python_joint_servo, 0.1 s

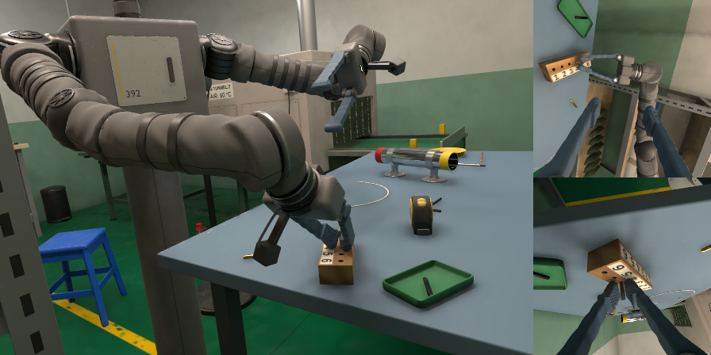R joints 65 3 -56 32 -113 97 -119, 644 46 52, -19 68 -70, -96 -28 -1, 9. L joints 52 59 -49 109 -87 57 -144, 558 138 257, 31 -84 -45, 13 -43 89, 70. Camera 1023 -377 283, -78 59 -21, 62 78 -10
right.servo_j([1.139, 0.053, -0.982, 0.564, -1.978, 1.689, -2.068])
right.gripper.move(0.009)
left.servo_j([0.912, 1.023, -0.851, 1.908, -1.511, 0.986, -2.512])
left.gripper.move(0.070)

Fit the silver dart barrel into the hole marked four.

right.gripper.move(0.016)
